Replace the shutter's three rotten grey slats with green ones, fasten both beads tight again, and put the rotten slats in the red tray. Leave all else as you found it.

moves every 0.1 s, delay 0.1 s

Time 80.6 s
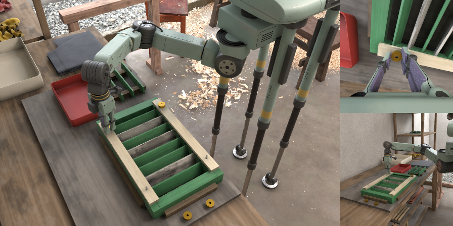C545 R442719456500600500572500430026e473674539

hold
hold
R501500499500525500510
R501500499500550500500
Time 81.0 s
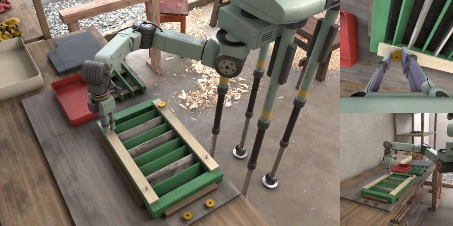C545 R442719456500600500570500429026e473674539

R501500499500559500500
R500500500500559500500e503488502
R499500501500559500500
R500500501500559500500
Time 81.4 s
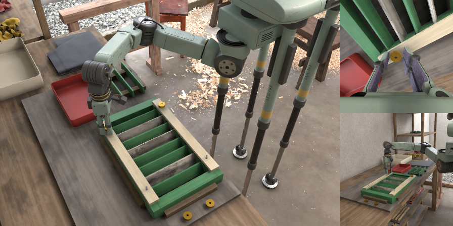C545 R442719455500600500492500400036e474671539

R500500500500560500500
R500500500500559500500
R500500500500560500500
R500500500500560500500
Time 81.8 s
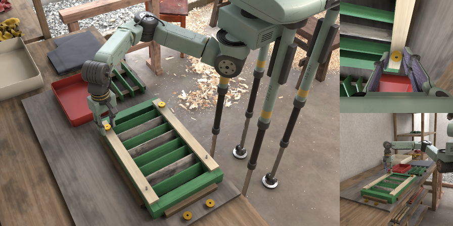C545 R442719456500600500417500444036e475666539

R500500500500559500500
R500499500500559500500
R500500500500559500500
R500500500500560501500
